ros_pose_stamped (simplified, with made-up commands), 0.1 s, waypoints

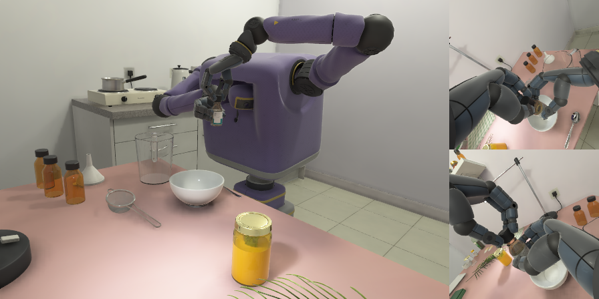R 464 190 235, 17 95 -27, 98 -18 1, 24, tips 16 19 105, 26 59 106, 7 59 106. L 463 196 287, 2 1 -100, -90 43 -2, 13, tips 17 -24 105, 26 -52 106, 7 -52 106. Camera 1056 843 385, -67 -69 -28, -72 69 4
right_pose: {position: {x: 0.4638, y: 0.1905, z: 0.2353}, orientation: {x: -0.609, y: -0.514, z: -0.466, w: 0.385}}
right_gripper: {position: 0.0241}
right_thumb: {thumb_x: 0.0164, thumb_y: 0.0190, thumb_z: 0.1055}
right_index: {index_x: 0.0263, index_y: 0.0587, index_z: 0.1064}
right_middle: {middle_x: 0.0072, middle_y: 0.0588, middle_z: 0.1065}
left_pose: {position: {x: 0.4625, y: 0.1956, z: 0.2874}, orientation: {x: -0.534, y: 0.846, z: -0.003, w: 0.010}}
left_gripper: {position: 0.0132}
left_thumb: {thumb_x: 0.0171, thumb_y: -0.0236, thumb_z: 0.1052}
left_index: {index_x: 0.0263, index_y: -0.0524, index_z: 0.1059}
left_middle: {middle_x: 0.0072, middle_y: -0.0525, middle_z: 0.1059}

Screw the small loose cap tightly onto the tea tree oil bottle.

right_pose: {position: {x: 0.4636, y: 0.1908, z: 0.2359}, orientation: {x: -0.610, y: -0.517, z: -0.463, w: 0.383}}
right_gripper: {position: 0.0097}
right_thumb: {thumb_x: 0.0215, thumb_y: 0.0550, thumb_z: 0.0904}
right_index: {index_x: 0.0263, index_y: 0.0338, index_z: 0.0944}
right_middle: {middle_x: 0.0072, middle_y: 0.0448, middle_z: 0.1014}
left_pose: {position: {x: 0.4615, y: 0.1948, z: 0.2856}, orientation: {x: -0.320, y: 0.947, z: 0.000, w: 0.010}}
left_gripper: {position: 0.0001}
left_thumb: {thumb_x: 0.0180, thumb_y: -0.0575, thumb_z: 0.0892}
left_index: {index_x: 0.0263, index_y: -0.0298, index_z: 0.0922}
left_middle: {middle_x: 0.0072, middle_y: -0.0403, middle_z: 0.1007}
